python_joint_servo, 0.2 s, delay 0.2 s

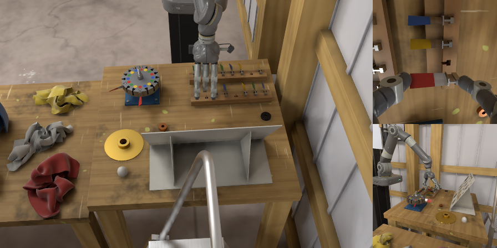R joints 3 23 19 114 -30 42 15, 574 111 90, 17 -2 -99, 98 7 17, 68, tips 0 -47 176, 30 97 175, 0 45 178, -30 96 176. Torso joints 749. Base. Camera 1717 162 1217, -63 -7 -77, -8 100 -3
arm.servo_j([0.046, 0.400, 0.338, 1.997, -0.518, 0.729, 0.254])
arm.gripper.move(0.068)
arm.move_thumb(0.000, -0.047, 0.176)
arm.move_index(0.030, 0.097, 0.175)
arm.move_middle(0.000, 0.045, 0.178)
arm.move_ring(-0.030, 0.096, 0.176)
torso.move(0.749)
base.move(0.000, 0.000, 0.000)

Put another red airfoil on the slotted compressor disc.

arm.servo_j([0.056, 0.260, 0.214, 2.031, -0.488, 0.875, 0.548])
arm.gripper.move(0.053)
arm.move_thumb(0.000, -0.034, 0.174)
arm.move_index(0.030, 0.094, 0.176)
arm.move_middle(0.000, 0.025, 0.175)
arm.move_ring(-0.030, 0.095, 0.176)
